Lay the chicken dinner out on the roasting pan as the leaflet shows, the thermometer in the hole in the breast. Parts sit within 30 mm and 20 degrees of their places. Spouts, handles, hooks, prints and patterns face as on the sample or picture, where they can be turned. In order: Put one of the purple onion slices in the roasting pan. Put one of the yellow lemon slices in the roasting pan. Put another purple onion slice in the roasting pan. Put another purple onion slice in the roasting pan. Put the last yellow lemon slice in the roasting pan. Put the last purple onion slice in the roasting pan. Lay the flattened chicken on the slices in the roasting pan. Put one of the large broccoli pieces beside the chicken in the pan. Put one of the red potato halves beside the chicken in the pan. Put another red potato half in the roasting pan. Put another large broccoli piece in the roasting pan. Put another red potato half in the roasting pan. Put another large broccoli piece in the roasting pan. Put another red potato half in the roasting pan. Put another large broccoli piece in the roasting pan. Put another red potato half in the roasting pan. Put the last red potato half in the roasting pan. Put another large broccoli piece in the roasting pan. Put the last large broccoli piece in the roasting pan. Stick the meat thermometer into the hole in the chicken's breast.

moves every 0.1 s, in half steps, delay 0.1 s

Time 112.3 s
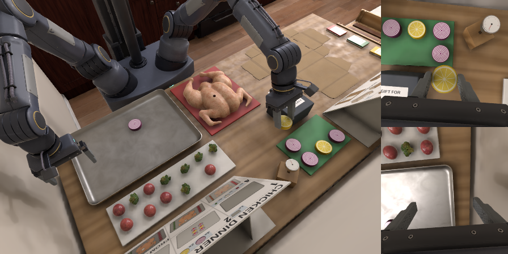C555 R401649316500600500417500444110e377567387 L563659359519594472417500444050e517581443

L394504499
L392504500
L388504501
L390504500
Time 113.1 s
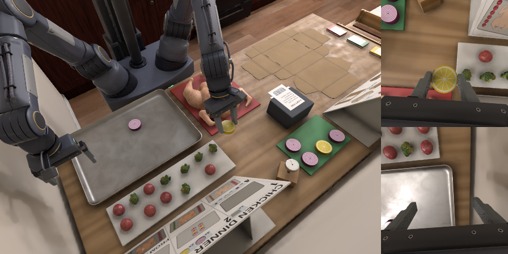C555 R401649316500600500417500444110e377567387 L516662358519594472417500444050e496569443

L390504500
L394504499e456498490
L390504500
L394504501
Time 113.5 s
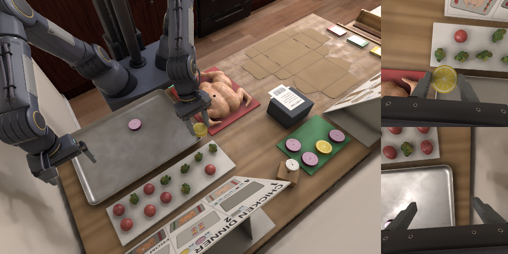C555 R401650316500600500417500444110e377567387 L491663357519594472417500444050e484568441

L390504500
L392504500
L392504501
L394504501
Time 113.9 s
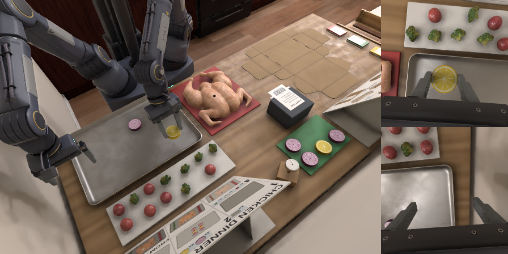C555 R401650316500600500417500444110e377567387 L468664357520594472417501444050e472569439

L392506500
L394510501
L394518501
L396530500
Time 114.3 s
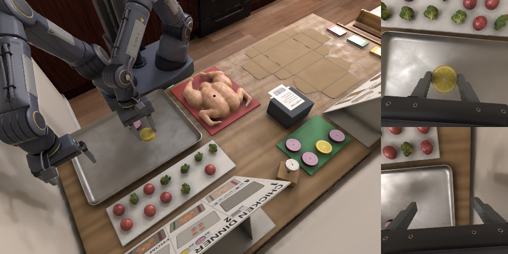C555 R401650316500600500417500444110e377567387 L445666356520594472417501444050e459572436

L407540501
L429552502
L455558503499502503500
L479544501
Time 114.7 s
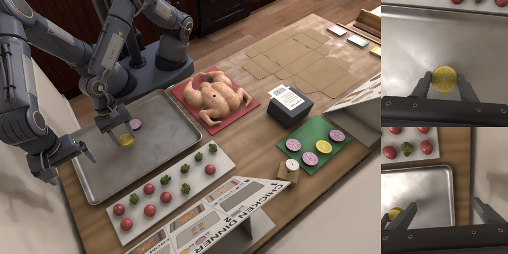C555 R401650316500600500417500444110e377567387 L425675356520594472417501444050e445580432

L492524503498500501513
L499508503
L501502504500500500500
hold
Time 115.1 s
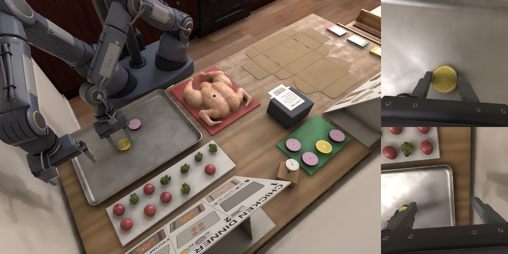C555 R401650316500600500417500444110e377567387 L422682356519594471417500444050e442583430

hold
hold
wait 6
L505484502
L515468501
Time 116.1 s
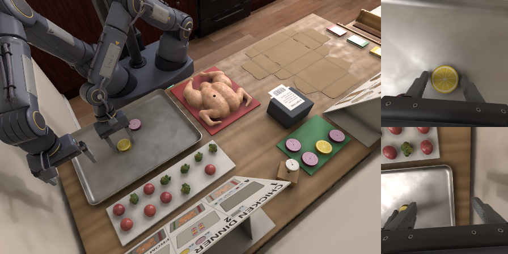C555 R401650316500600500417500444110e377567387 L422682356519594472417500445063e442583430

L542458500
L572454500500500500504
L595462499
L605476497
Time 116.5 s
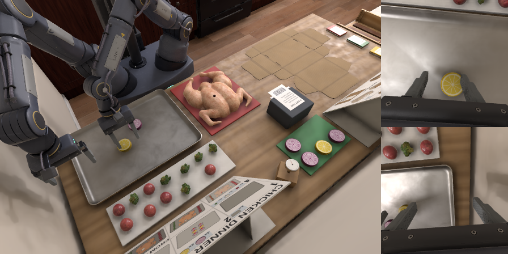C555 R401650316500600500417500444110e377567387 L431674355519594472417500445063e449578433

L609488496
L609494496
L609496496
L608496499
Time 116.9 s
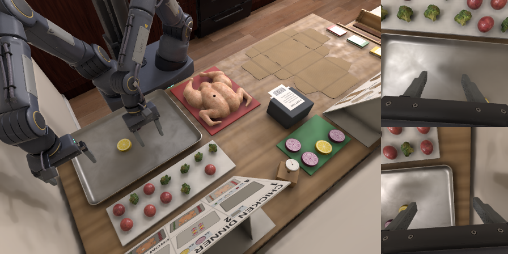C555 R401650316500600500417500444110e377567387 L454671354519594472417500445067e463573434

L609498498
L609498498
L609498498
L609498496
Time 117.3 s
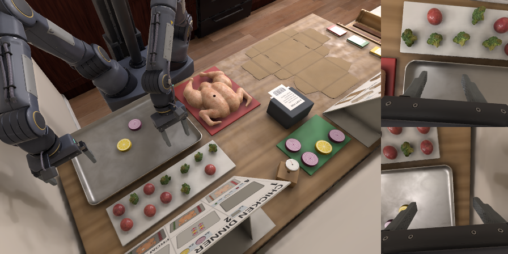C555 R401650316500600500417500444110e377567387 L478671353519594472417500445067e476572435

L611498495
L609498496
L607496497
L608498499
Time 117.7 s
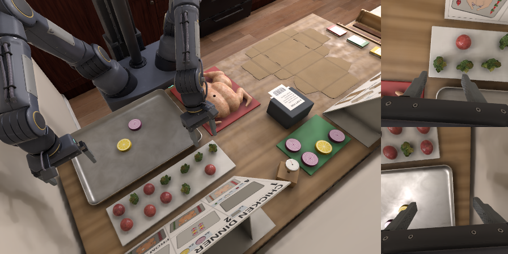C555 R401650316500600500417500444110e377567387 L502670352519594472417500445067e490573435

L609498498
L609498498
L607498497
L609498496
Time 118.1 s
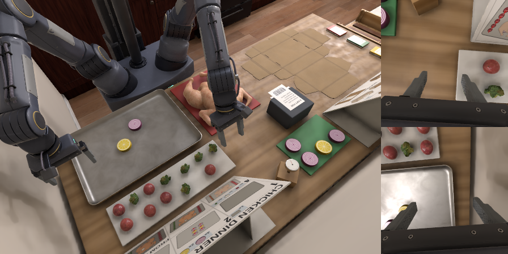C555 R401650316500600500417500444110e377567387 L525670351519594472417500445067e502577436

L611498497
L608498499
L607500497
L607502497
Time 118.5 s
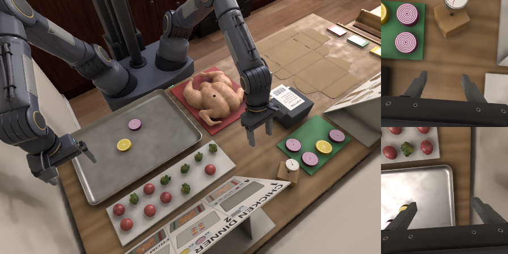C555 R401649316500600500417500444110e377567387 L549670350518594472417500445067e514585435

L605506497
L597508498
L569512497
L538514499
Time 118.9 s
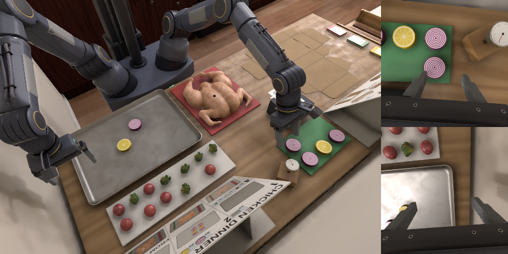C555 R401649316500600500417500444110e377567387 L572672349518594472417500445067e524597432

L515508501
L505500502
hold
hold
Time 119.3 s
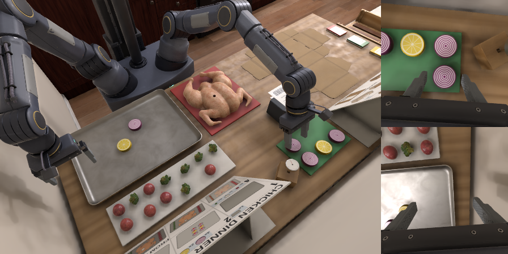C555 R401649316500600500417500444110e377567388 L577674349519594472417500445067e526602431

hold
hold
L498498501
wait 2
L499500503
hold
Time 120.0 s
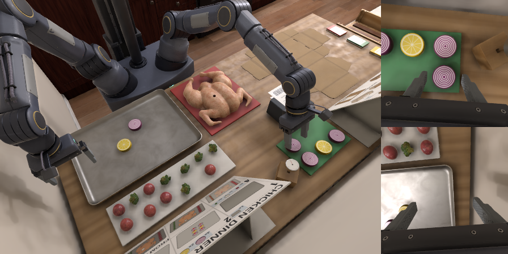C555 R401649316500600500417500444110e377567387 L577674348519594472417500445067e526602431

L499500503
L499512503
L499524503
L499530504
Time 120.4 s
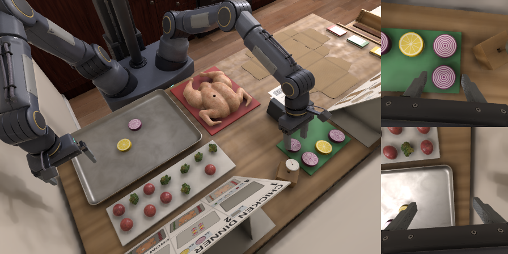C555 R401649316500600500417500444110e377567387 L577676348519594472417500445067e526602431

L499526504
L499516503
L499508503
hold
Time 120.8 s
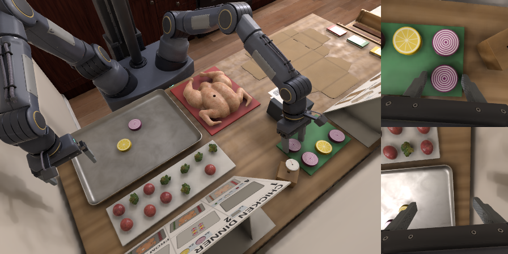C555 R401649316500600500417500444110e377567387 L577681349519594472417500445067e527604430

hold
L501498502500500500494
hold
L498500501
hold
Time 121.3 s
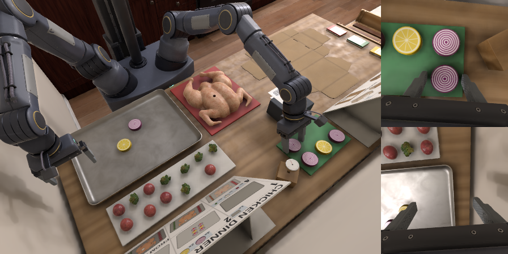C555 R401649316500600500417500444110e377567387 L577681349519594472417500444067e527605430

L499498503500500500494
L499498503500500500494
L499498503500500500494
L499498503500500500493
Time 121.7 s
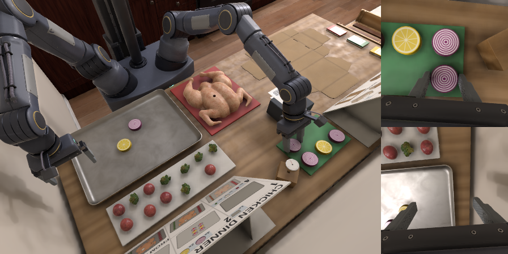C555 R401649316500600500417500444110e377567387 L577681349519594472417500444055e527605430

hold
hold
hold
hold
R494500508 L499484503
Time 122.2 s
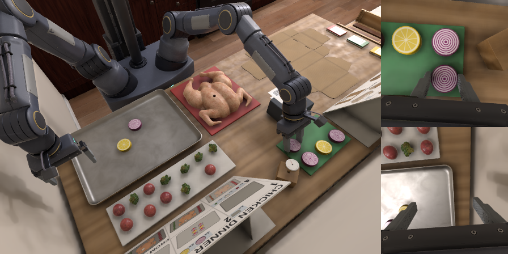C555 R401649316500600500417500444110e377567387 L577681349519594472417500444051e527605430

R489502517 L492468503
R479506531 L468448505
R471508544 L440442510
R464510555 L418450514
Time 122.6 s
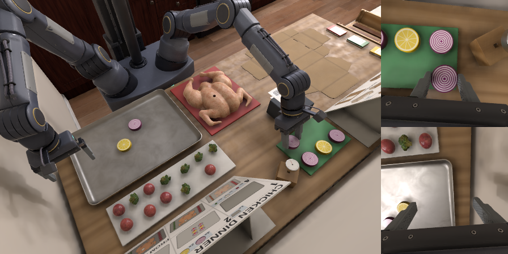C555 R398651321500600500417500444110e376566390 L572674349519594472417500445051e525600431

R460514561 L404470516500502500500
R455516565 L395484515500504500500
R455514565 L393494516500504500500e462452519
R458514563 L395500515500504500500
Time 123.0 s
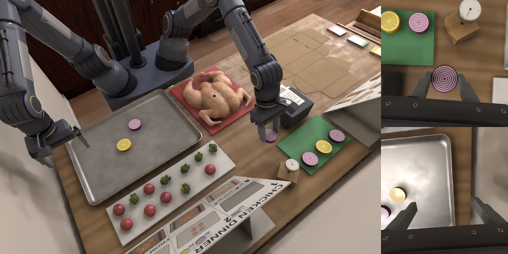C555 R389654334500600500417500444110e370562401 L551668352519594471416500446051e516585437

R459514565 L393504516500504500500
R461512558 L395504515500504500500
R468510547 L393504516
R478506533 L397504515501504502500
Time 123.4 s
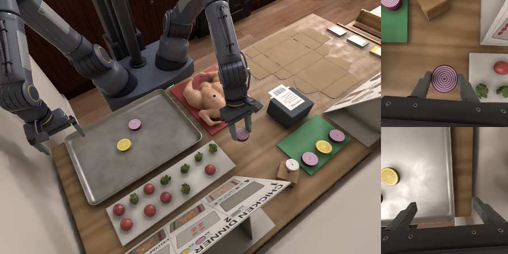C555 R380657346500600500417500444110e366560412 L528669355518594470414500448051e506576439

R486502522 L395504513501504502500
L395504515500504500500
L393504516500504500500
L395504515500504500500
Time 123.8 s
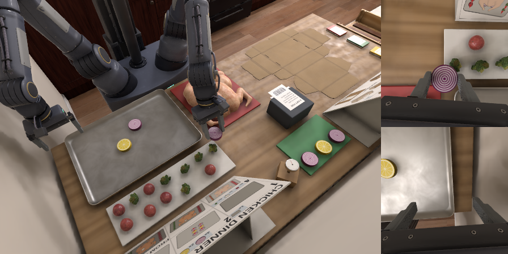C555 R377658350500600500417500444110e365559416 L505670358517594470413500451051e495571440

L395504515500504500500
L398504517501504502500
L393504516501504502500
L393504516500504500500
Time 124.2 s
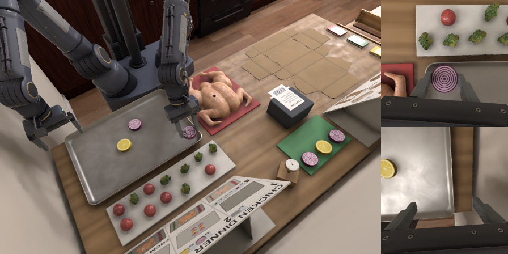C555 R377658350500600500417500444110e365559416 L482671360516594470412500453051e483569440

L396502517500504500500
L394504518500504500500
L393504516500504500500
L395504515501504502500
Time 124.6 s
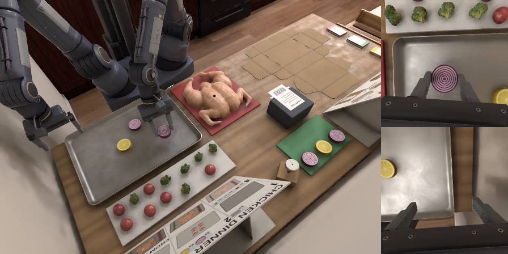C555 R377658350500600500417500444110e365559416 L458672363516594469410500456051e470568440

L397504515501504502500
L395504515500504500500
L395504515498504501500
L395506515
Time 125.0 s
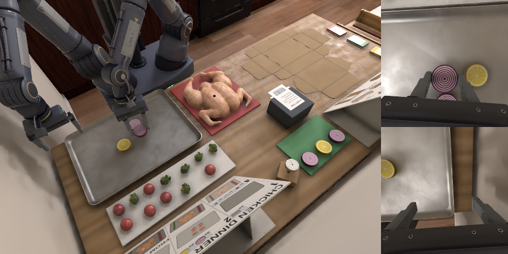C555 R377658350500600500417500444110e365559416 L435674366514594469409500458051e457570440

L402512515500502500500
L418526514
L440536510
L470530506
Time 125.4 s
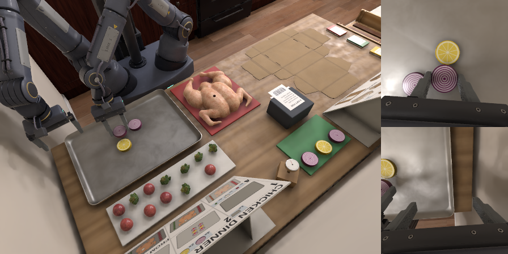C555 R377658350500600500417500444110e365559416 L415678369514594469409501459051e443575439

R501498504 L489520504500500500512
L499510503
hold
hold
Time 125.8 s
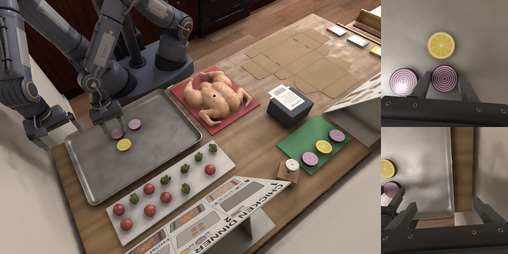C555 R377658350500600500417500444110e365559416 L412682369515594469409501459059e439578438

hold
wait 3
L503500503
hold
hold
